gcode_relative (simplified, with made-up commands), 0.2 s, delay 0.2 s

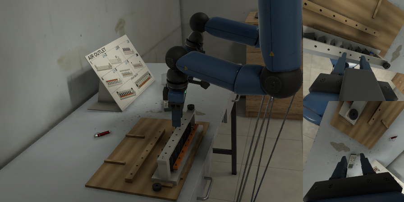R 401 -174 188, 30 3 -95, 68 69 24, 40. L 362 85 133, 11 -12 -99, 15 -98 14, 43. Base. Camera 40 1060 645, 36 -85 -39, -93 -34 -10

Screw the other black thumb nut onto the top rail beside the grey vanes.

T1 G91 G1 X-3.1 Y11.3 Z-5.5 A-5.7 B1.8 C22.9 S40.5
T2 G91 G1 X1.6 Y46.3 Z-2.7 A0.3 B2.8 C16.5 S43.5
